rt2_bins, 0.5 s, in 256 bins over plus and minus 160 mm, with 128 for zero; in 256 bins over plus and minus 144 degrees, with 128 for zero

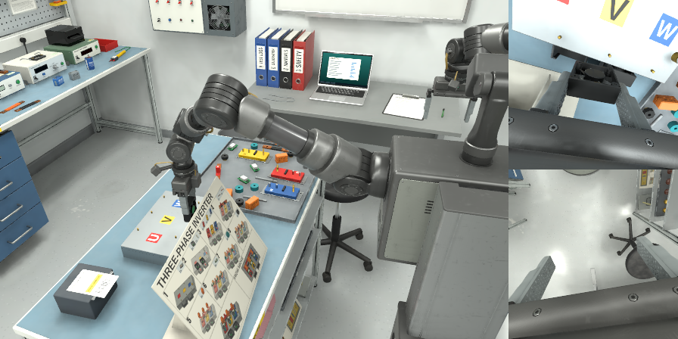R 457 -3 348, 0 0 -100, 0 100 0, 110. L 94 748 141, 0 0 -100, 100 8 0, 59. Base. Camera -813 268 928, 80 23 -55, 26 -97 -3

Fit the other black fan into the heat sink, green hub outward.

0 128 128 128 128 128 128 0 99 126 108 128 128 123 131 128 128 128
